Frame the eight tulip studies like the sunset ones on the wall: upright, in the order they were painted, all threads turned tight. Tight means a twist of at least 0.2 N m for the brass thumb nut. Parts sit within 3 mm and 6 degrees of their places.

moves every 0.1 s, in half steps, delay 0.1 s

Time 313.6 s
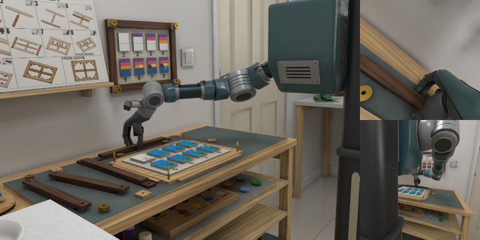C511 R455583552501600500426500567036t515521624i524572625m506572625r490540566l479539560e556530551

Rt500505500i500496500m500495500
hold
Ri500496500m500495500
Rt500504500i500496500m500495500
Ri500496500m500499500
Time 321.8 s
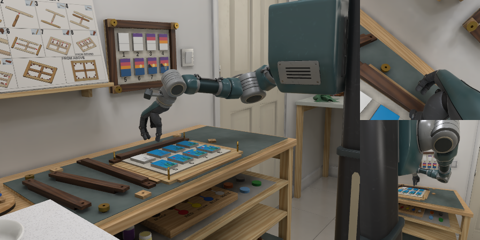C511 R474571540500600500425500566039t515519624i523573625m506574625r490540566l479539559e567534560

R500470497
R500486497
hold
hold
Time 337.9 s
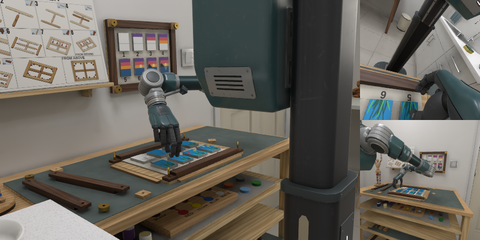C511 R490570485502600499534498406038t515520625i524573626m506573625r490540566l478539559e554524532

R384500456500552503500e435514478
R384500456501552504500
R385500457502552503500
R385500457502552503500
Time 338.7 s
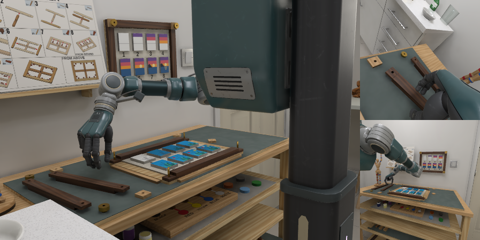C511 R443572468501600500463500407038t515520625i524573626m506573625r490540566l478539559e526528520

R458520483501520502500e476502480
R480512492
hold
hold
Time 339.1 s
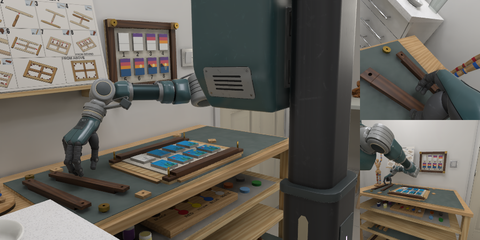C511 R435575465500600500452500413038t515520625i524573626m506573625r490540566l478539559e520529515

hold
hold
R499508498500502500500
R499514498
R499520498
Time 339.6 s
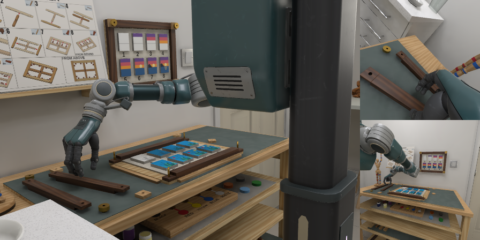C511 R435576465500600500451500413038t515520625i524573626m506573625r490540566l478539559e520529515

R496522498
R498524497
R499522498
R502518499
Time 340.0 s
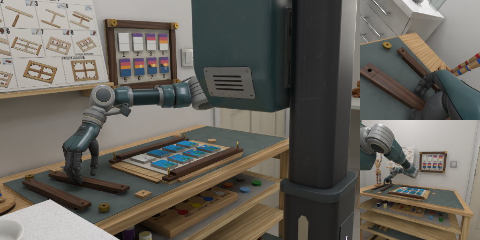C511 R434580465500600500451500413038t515520625i524573626m506573625r490540566l478539559e520531514

R502510499
R500504497
hold
hold
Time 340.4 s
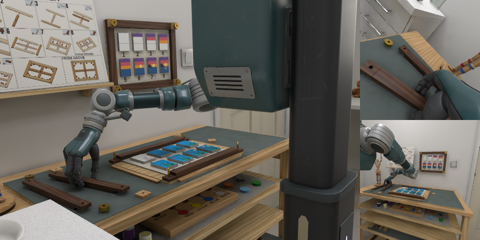C511 R434583465500600500451500413038t515520625i524573626m506573625r490540566l478539559e520532513

hold
Rt500505500i500495500m500495500
hold
Rt500505500i500494500m500495500
Rt500505500i500494500m500495500
Rt500504500i500494500m500495500
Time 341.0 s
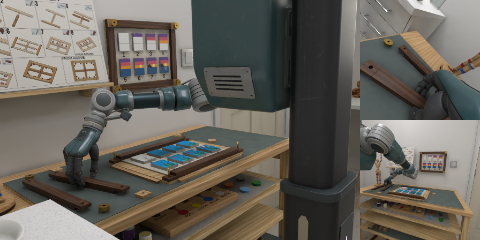C511 R434583465500600500451500413028t515525625i524568626m506568625r490540566l478539559e520532513

Rt500499500i500499500m500498500
Rt501514496i499493498m500495498r500500499l501501499
Rt503528490i498487495m499489495r500500497l501501498
Rt504537484i497482493m499484492l501500497
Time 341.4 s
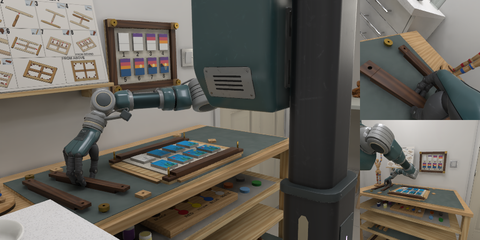C511 R434583465500600500451500413023t515527624i524565626m507565625r490540565l479539559e520532513

Rt504535485r500500497l500500497
R500496497t504535485i498481493m499484493r500500497
R500488497r500500497l500500498
R507476503501502502500r500500497l501501498
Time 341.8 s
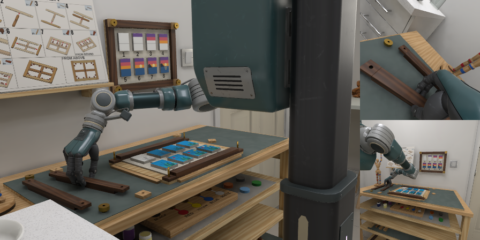C511 R434583465500600500451500413022t515528624i524565625m506565625r490540561l479539555e520532513

R519464509500504500500
R538454522500508500500r500501497l500501498
R560444535500512500500
R582448549500516500500e585478559
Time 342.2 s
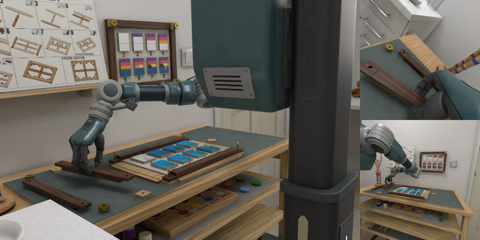C511 R439575469500600500447500415022t515528624i524565625m506565625r491541558l479541553e524530517

R597462558500518500500r499501499l500501499e603480556
R598484560499520498500e612486545
R589506554500518497500
R569518541502514499500r500501499
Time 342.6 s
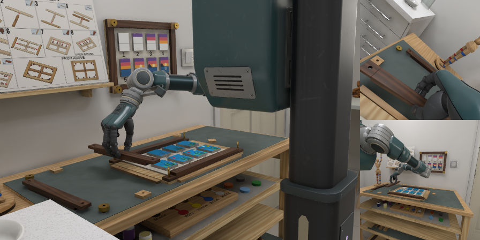C511 R459568481499600500436499423022t515528624i524565625m506565625r490542557l478542551e546526529

R547520528500510500500
R528514514
hold
R502502499500500497500
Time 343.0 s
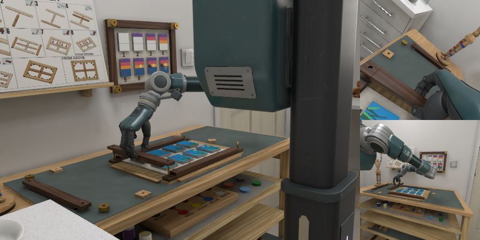C511 R468572487499600500432499427022t515528624i524565625m506565625r490542556l478542551e560526531

hold
hold
Rr500496502
hold
Rr500497502
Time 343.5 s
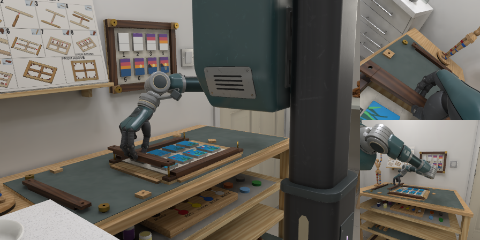C511 R468572487500600500432500427022t515528624i524565625m506565625r490541557l478542551e559526531

hold
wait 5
R500500497500500503500
R500502497
R500506497498502501500
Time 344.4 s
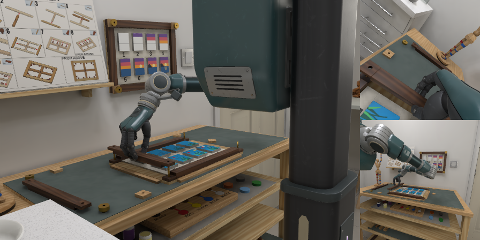C511 R468572487499600500432499427022t515528624i524565625m506565625r490538558l478542551e560526531

R500506497
R500508497
R500508497
R500512497
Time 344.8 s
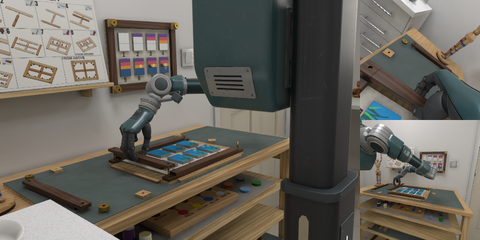C511 R468574487499600499431499428022t515528624i524565625m506565625r490538558l478542551e560527531

R500512497
R499512496
R499510496
R500506497
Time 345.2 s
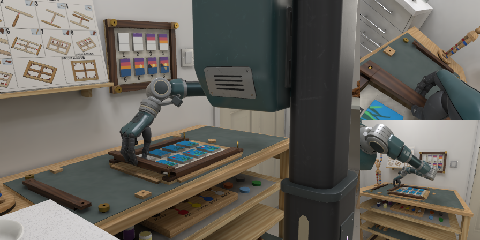C511 R468576487499600499431499427022t515528624i524565625m506565625r490538558l478542551e561528530

hold
hold
hold
R499502498
R500504500
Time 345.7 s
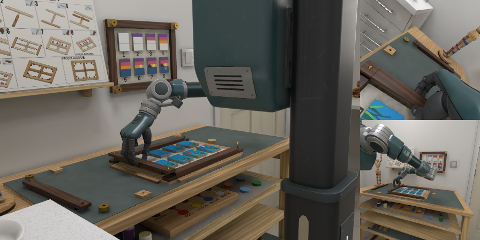C511 R468577487499600499431499427022t515528624i524565625m506565625r490538558l478542551e561529530

R500506497
R500506497
R500508497
R499508498
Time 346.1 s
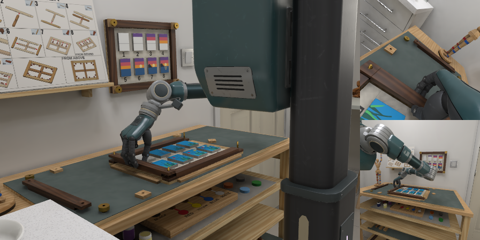C511 R468579487499600499431499427022t515528624i524565625m506565625r490538558l478542551e561529530

R500508497498498501500
R500506497
R500504497500500500500
hold
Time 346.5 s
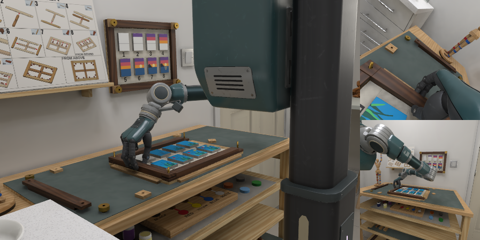C511 R468580487499600498432498427022t515528624i524565625m506565625r490538558l478542551e561530529

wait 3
Rt502519494i499490497m500492497
Rt501500500i500499500m500499500
Rt500499500i500501500m500501500
Rt500499500i500501500m500501500
Rt500499500i500502500m500502500
Rt500498500i500502500m500502500
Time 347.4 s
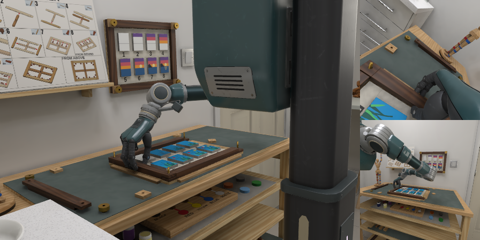C511 R468580487499600498432498427026t515526624i524567626m506567625r490538558l478542551e561530529

Rt500492500i499507500m500507500r500501503l500499501
Rt500492500i499505500m500505500r500500503l501497503
Rt500493500r500500503l500498505
Rt500496500r500501504
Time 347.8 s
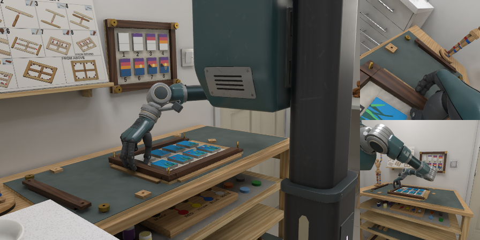C511 R468580487499600498432498427037t515521624i524573626m506573625r490538561l479540553e561530529

R502494499l500500502
R500484497r500501503l500500502
R493468493t500501501
R484450485t500503501r500501501l500500502
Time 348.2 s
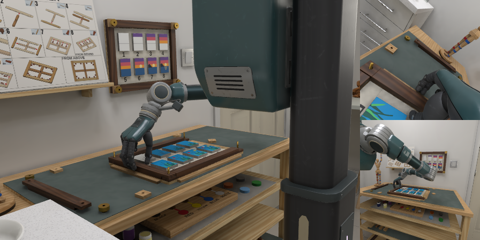C511 R468579487499600498432498427041t515517624i523573626m506573625r490539565l478539557e561529530

R466444470502498499500t500503500
R446454453l501500501
R428470438502496499500
R417486429e398500472
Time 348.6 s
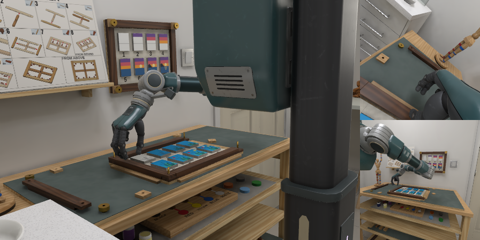C511 R461569482499600499432499427038t515520625i523573626m506573625r490540566l478539559e552527530

R409496423501496502500e394500463
R406500422501494502500
R409504423
R409510423501496502500
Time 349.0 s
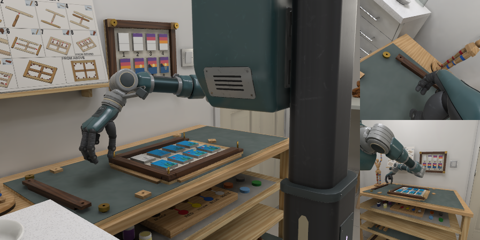C511 R443568467500600499435500424038t515520624i523573626m506573625r490540566l479539559e529527522

R414520426501496502500
R422530433501496502500
R438532449
R459524463501498502500
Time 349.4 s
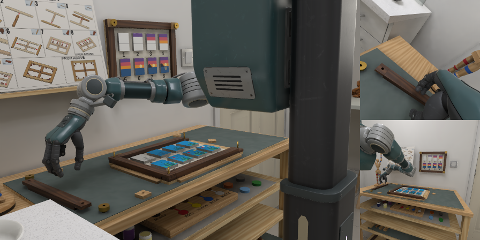C511 R425572452500600500437500422038t515520624i523573626m506573625r490540566l479539559e511528508

R478514479
hold
hold
hold
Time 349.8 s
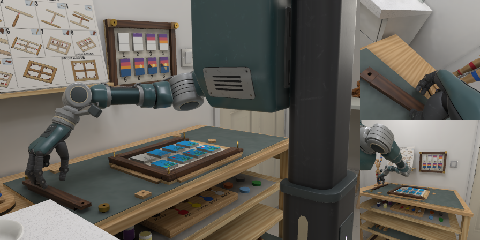C511 R418575447500600500438500422038t515520624i523573626m506573625r490540566l479539559e506529501

hold
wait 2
R503500500
hold
R502500499
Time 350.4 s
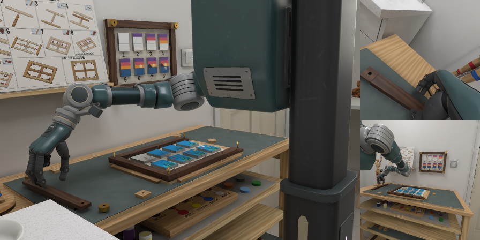C511 R419575447499600500438500422038t515520624i523573626m506573625r490540566l479539559e506529501

hold
hold
R499506498
R499512498499500498500
R499520498
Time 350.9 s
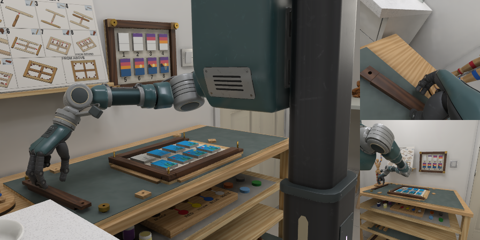C511 R418576447500600500438500422038t515520624i523573626m506573625r490540566l479539559e506529501

R499522498e496502495
R500524497e496498498
R500520497e497496500
R500516497e497496500
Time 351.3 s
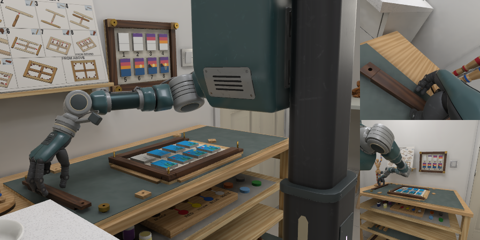C511 R418581447500600500438500422038t515520624i523573626m506573625r490540566l479539559e506530500

R499508498e497492502
hold
R502500499
hold
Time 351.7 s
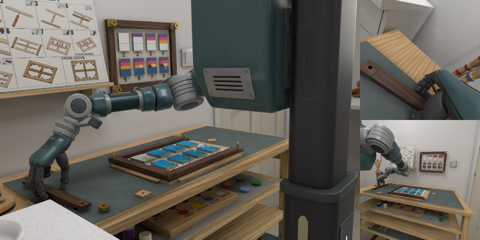C511 R418583447500600500438500422038t515520624i523573626m506573625r490540566l479539559e505529501

hold
Rt500503500i500496500m500497500
Rt500505500i500494500m500495500
Ri500494500m500495500
Rt500504500i500494500m500495500
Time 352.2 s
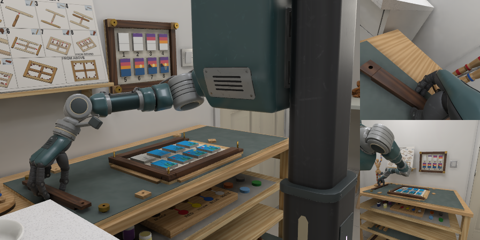C511 R418583447500600500438500422030t515524624i523568626m506570625r490540566l479539559e505529501

Rt500504500i500494500m500495500
Rt500501500i500498500m500495500
Rt500499500i500499499m500497500
Rt501515496i499491497m500494497r500500499l500500499
Rt503529490i498485495m499489494r500500497l500500498
